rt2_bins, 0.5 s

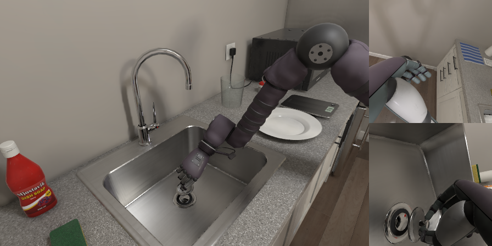R 327 -770 817, 19 -48 -86, 94 34 2, 6, tips 15 26 139, 15 56 140, 7 38 66, -9 37 57, -23 35 52. L 490 30 1352, -3 -79 -61, -90 -24 36, 114, tips 15 24 137, 21 -109 141, 4 -109 141, -13 -110 136, -28 -111 118. Camera 721 -345 1406, -61 -62 -50, -69 72 -6

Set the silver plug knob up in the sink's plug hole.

0 128 128 98 128 128 128 255 128 128 128 128 128 128 128 128 128 128 128 128 128 128 128 128 128 128 128 128 128 0 128 128 128 128 128 128 128 128 128 128 128 128 128 128 128
